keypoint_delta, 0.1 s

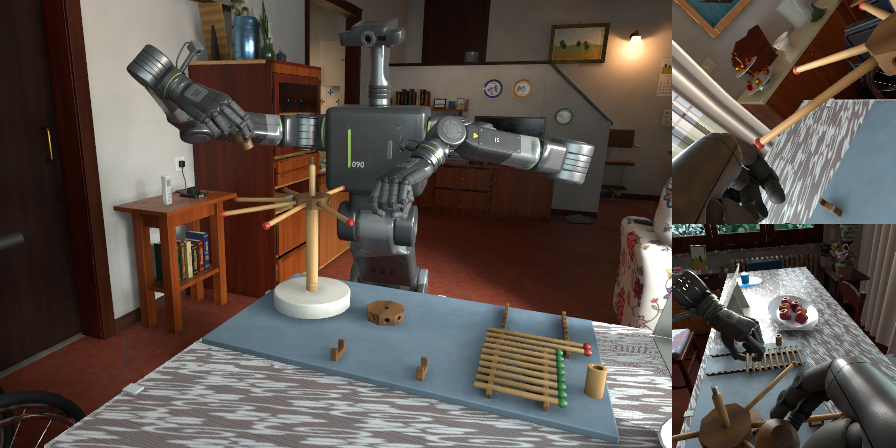R -200 67 1031, 52 76 38, 66 -8 -74, 30, tips 15 25 125, 24 70 125, 6 69 125, -10 43 56, -22 42 51. L 109 230 946, -16 97 -20, 79 24 56, 8, tips 18 -31 106, 18 -63 108, 6 -44 74, -10 -40 66, -22 -39 59. Base. Camera 476, 0 24 97, 100 -1 0

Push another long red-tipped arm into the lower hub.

R500500500509499489490501511t500512497i499495499m500494498r500499500l500500500 L561539485485497491495497493t500500500i500500500m500500500r500500500l500500499 B500500500
